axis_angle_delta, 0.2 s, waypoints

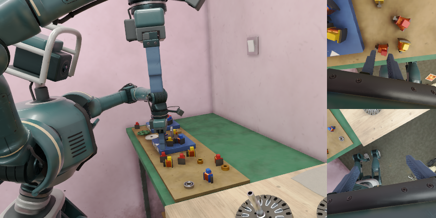R 385 -298 410, 0 0 -100, 0 -100 0, 110. L 382 207 82, 0 0 -100, -12 -99 0, 27. Base. Camera 389 -768 465, 1 97 -23, 99 -3 -10

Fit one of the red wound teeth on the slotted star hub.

right position: 0.0 0.0 0.0
left position: -0.2 -0.7 -0.6; rotation: 0.22 -0.14 0.96 0.7
base: 0.0 0.0 0.0
